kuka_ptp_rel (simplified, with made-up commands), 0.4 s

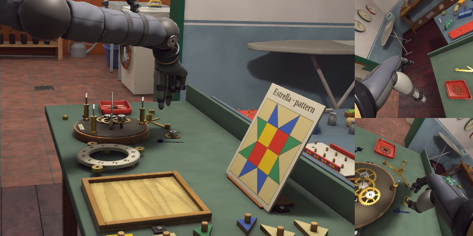R joints 65 67 -73 81 106 -51 -40, 574 -383 897, -1 2 -100, 72 69 1, 28, tips 15 25 124, 24 68 126, 6 68 126, -10 40 66, -21 39 59. L joints 84 6 -61 78 43 -98 57, 630 -25 1109, 0 0 -100, -100 0 0, 96, tips 15 12 123, 21 -106 124, 4 -106 125, -13 -107 122, -28 -104 102. Torso joints 695. Base. Camera -137 -1465 1230, 55 79 -28, 83 -56 5

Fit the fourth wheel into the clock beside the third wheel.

R: PTP_REL {A1 -2.54, A2 -5.98, A3 -0.56, A4 -10.55, A5 2.31, A6 1.79, A7 -7.89}
R: GRIP(28.4)
L: PTP_REL {A1 0.11, A2 0.06, A3 0.08, A4 0.24, A5 0.07, A6 -0.22, A7 0.08}
SET_torso({t1 -1.0})
